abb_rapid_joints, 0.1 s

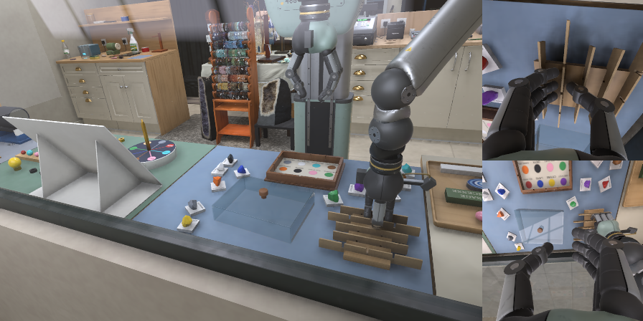R joints 114 -5 -109 90 -69 23 95, 475 92 1115, 1 0 -100, 0 100 0, 30, tips 0 -24 145, 23 23 147, 0 23 147, -23 23 147. L joints 81 32 -120 77 -58 4 -43, 525 254 833, -11 -1 -99, 99 0 -11, 12, tips 0 15 144, 23 -14 146, 0 -14 146, -23 -14 146. Torso joints 860. Base. Camera 1168 245 1310, -80 -40 -45, -41 91 -9
T_ROB_R: MoveAbsJ [113.6,-4.6,-109.5,89.6,-68.7,23.0,94.6], vmax, fine, tool0;
T_ROB_R: g_MoveTo 30.0;
T_ROB_R: Set_thumb [0.0,-24.5,144.7];
T_ROB_R: Set_index [23.0,23.2,146.5];
T_ROB_R: Set_middle [0.0,23.2,146.5];
T_ROB_R: Set_ring [-23.0,23.2,146.5];
T_ROB_L: MoveAbsJ [80.6,32.0,-119.9,76.8,-58.1,4.1,-43.4], vmax, fine, tool0;
T_ROB_L: g_MoveTo 11.7;
T_ROB_L: Set_thumb [0.0,15.0,144.4];
T_ROB_L: Set_index [23.0,-14.4,146.3];
T_ROB_L: Set_middle [0.0,-14.4,146.3];
T_ROB_L: Set_ring [-23.0,-14.4,146.3];
Set_torso [859.5];
Set_base [0.0,0.0,0.0];

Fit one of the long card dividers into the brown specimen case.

T_ROB_R: MoveAbsJ [113.5,-4.7,-109.5,89.4,-68.7,23.1,94.5], vmax, fine, tool0;
T_ROB_R: g_MoveTo 30.4;
T_ROB_R: Set_thumb [0.0,-24.3,144.8];
T_ROB_R: Set_index [23.0,23.3,146.5];
T_ROB_R: Set_middle [0.0,23.3,146.5];
T_ROB_R: Set_ring [-23.0,23.3,146.5];
T_ROB_L: MoveAbsJ [80.2,31.8,-119.9,76.4,-58.0,4.3,-43.6], vmax, fine, tool0;
T_ROB_L: g_MoveTo 13.3;
T_ROB_L: Set_thumb [0.0,16.2,145.1];
T_ROB_L: Set_index [23.0,-15.2,146.9];
T_ROB_L: Set_middle [0.0,-15.2,146.9];
T_ROB_L: Set_ring [-23.0,-15.2,146.9];
Set_base [-0.1,0.0,0.0];
